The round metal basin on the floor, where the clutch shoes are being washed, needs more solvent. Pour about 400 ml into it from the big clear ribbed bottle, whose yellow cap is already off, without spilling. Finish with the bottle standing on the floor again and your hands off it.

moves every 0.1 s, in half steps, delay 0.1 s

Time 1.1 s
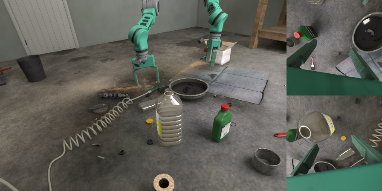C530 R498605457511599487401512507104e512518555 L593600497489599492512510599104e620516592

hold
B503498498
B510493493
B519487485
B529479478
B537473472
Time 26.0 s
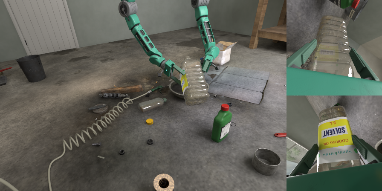C530 R554626505564544437494585553104e475517574 L584625504450540423504412452104e603517597

R496504453514496497500 L455516478516502506500
R496502453513496495500 L455516478516502506500
R493504456513496495500 L452516481517502508500
R492504459515496494500 L450516484518502508500
R489502457517496494500 L447514480518502508500
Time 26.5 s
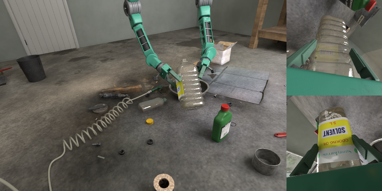C530 R548631499564555446491575565104e482517579 L577630500452551428507421440104e608517594

R484504454521496495500 L442516476523502511500
R474510455526496495500 L435518471528502511500
R470512464530496494500 L431516474532502512500
R470514479532498496500 L432516484534504512500
R477514498532500496500 L440512499535504514500
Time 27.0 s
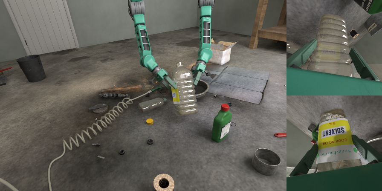C530 R539636493562568462486558580104e489519573 L568636497453564439512436424104e609517585

R485514514532500496500 L451508510535502514500
R493512529532500496500 L460504521535502514500
R500510541532502498500 L469500531535502514500
R505508550532502498500 L475498537534502512500e493486473
R505506559533502500500e500502502 L475496541535500514500e495490481
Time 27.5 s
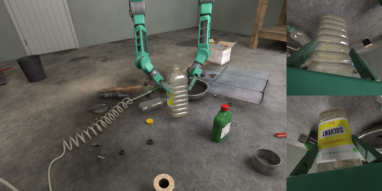C530 R530641496559580488483527595104e491519566 L559642502449578464515467407104e605512572

R505502552529502499500 L476494535530500513500e497494486
R506498540522502498500 L477492524523500511500e499502494
R510510522513502495500 L482502509515500509500e497508486
R513534511 L483526498
R514542505 L485534491
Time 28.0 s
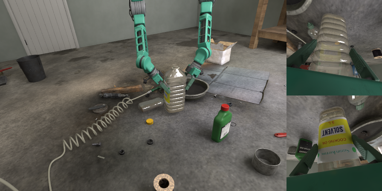C530 R528642506556583507483503599104e491519565 L557643512446582483516491402104e604510569

R513528501e502496452 L484522486e493520471
R512516499 L484510486e495514481
R511510503e501498487 L483502490e497510486
R512506507500502494500e500498484 L483498492e498508490
Re500496485
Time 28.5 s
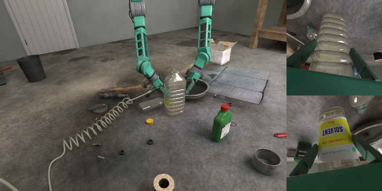C530 R528649506556582507483503599104e491520556 L557650512445582483516491402104e603514564

hold
hold
hold
hold
hold
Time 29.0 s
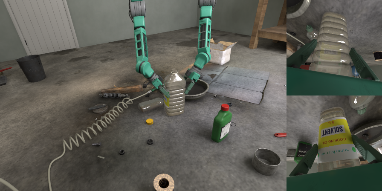C530 R528650506556582507483503598104e491519555 L556650512445582483516491402104e603515565

R520502505
hold
hold
R509502504 L501498496
R497502503 L514498497
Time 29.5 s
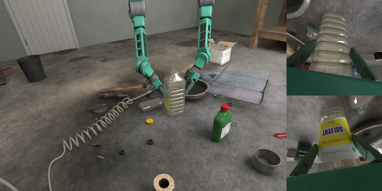C530 R528650506556582507483503598104e491519555 L556650512445582483516491402104e603515565

R477502498 L531496500
R456498491500500498500 L550496508
R443486488492500502500 L556488510495498495500
R440474491483500506500 L557476512487498489500e518496586
R442464498478502510500e515498591 L555464515480498485500e514488604
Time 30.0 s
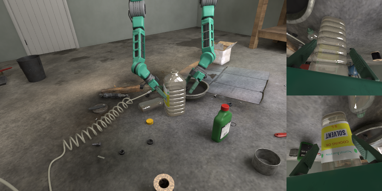C530 R521649504558581506484505599104e490519555 L565649512444581483516490402104e606515568

R460456504472502511500 L544456518477496481500
R478448502466504513500 L526448506472496478500
R491450496468504512500 L510448498474496480500
R497462497475504508500 L503460497480496485500
R499476494485502506500 L499476496487496491500
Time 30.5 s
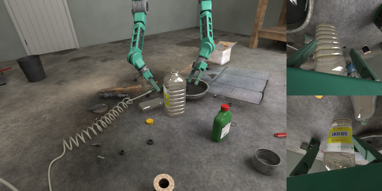C530 R512639504551585487484525596104e495517579 L573639515456584467515471406104e609509592

L499490494493498496500
hold
hold
hold
hold
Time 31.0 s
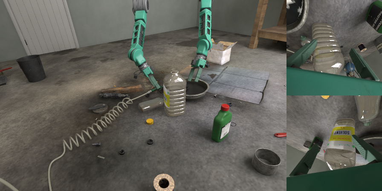C530 R512635504548585479484532593104e496516584 L573635514462583460515463408104e611507595

hold
hold
hold
hold
hold
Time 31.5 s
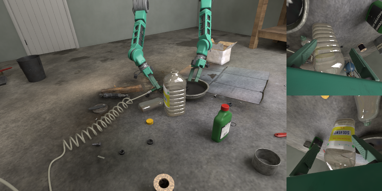C530 R512635504548585479484532593104e496516584 L573635514462583460515463408104e611507595

hold
hold
hold
hold
hold
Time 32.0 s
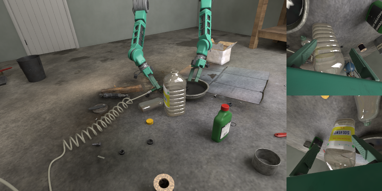C530 R512635504548585479484532593104e496516584 L573635514462583460515463408104e611507595

hold
hold
hold
hold
hold
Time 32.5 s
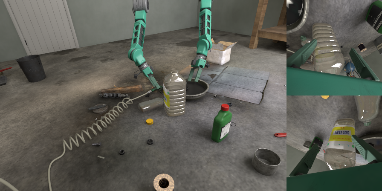C530 R512635504548585479484532593104e496516584 L573635514462583460515463408104e611507595

done
